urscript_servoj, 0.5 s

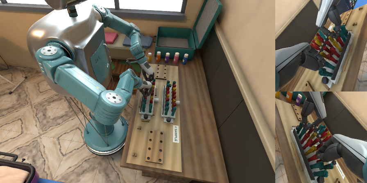R joints 83 31 -112 121 27 -61 81, 391 -43 934, 1 1 -100, 86 51 1, 0, tips 14 43 123, 21 50 125, 4 49 125. L joints 48 40 -74 125 25 -71 51, 390 82 934, 1 0 -100, -87 49 -1, 0, tips 13 -43 123, 21 -50 125, 4 -49 125. Torso joints 387. Base. Camera 454 -644 1628, -12 66 -74, 98 17 -1
servoj([1.4457, 0.5425, -1.9535, 2.1152, 0.4753, -1.0594, 1.4210]) # right
rq_move(255) # right
set_thumb([0.014, 0.043, 0.123]) # right
set_index([0.021, 0.050, 0.125]) # right
set_middle([0.004, 0.049, 0.125]) # right
servoj([0.8406, 0.7011, -1.2859, 2.1760, 0.4343, -1.2468, 0.8955]) # left
rq_move(255) # left
set_thumb([0.013, -0.043, 0.123]) # left
set_index([0.021, -0.050, 0.125]) # left
set_middle([0.004, -0.049, 0.125]) # left
set_torso([0.387])
set_base([0.000, 0.000, 0.0000])

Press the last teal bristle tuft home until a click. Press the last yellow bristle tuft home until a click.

servoj([1.4403, 0.4439, -1.9356, 2.0678, 0.5027, -1.1010, 1.4460]) # right
set_thumb([0.016, 0.051, 0.121]) # right
set_index([0.021, 0.044, 0.123]) # right
set_middle([0.004, 0.047, 0.124]) # right
servoj([0.8285, 0.8034, -1.2658, 2.2120, 0.4721, -1.1952, 0.8651]) # left
set_thumb([0.016, -0.051, 0.121]) # left
set_index([0.020, -0.043, 0.122]) # left
set_middle([0.004, -0.047, 0.123]) # left
set_base([0.000, 0.000, -0.0001])
